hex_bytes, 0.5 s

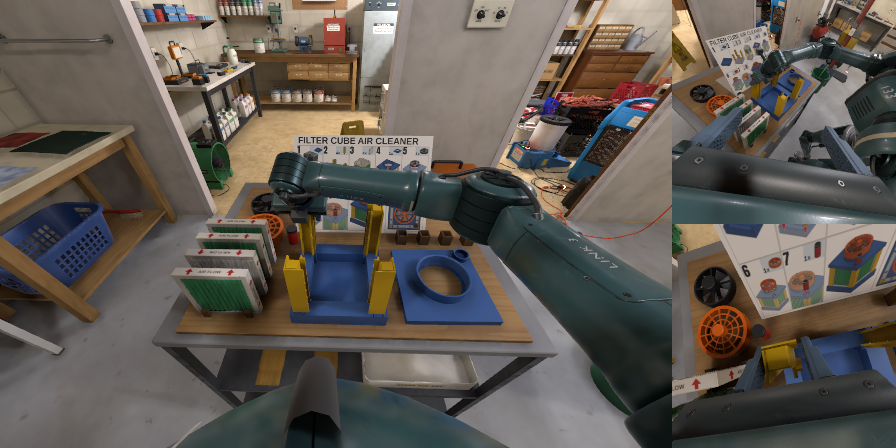R -73 378 463, 1 85 53, 100 1 -4, 47. L -357 84 161, 76 52 38, 46 -1 -89, 110. Base. Head -4 41. Camera 549, 0 66 75, 100 0 0

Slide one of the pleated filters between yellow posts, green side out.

94B8015EA800800800936651722AE771A6C08B25D1800800800800800
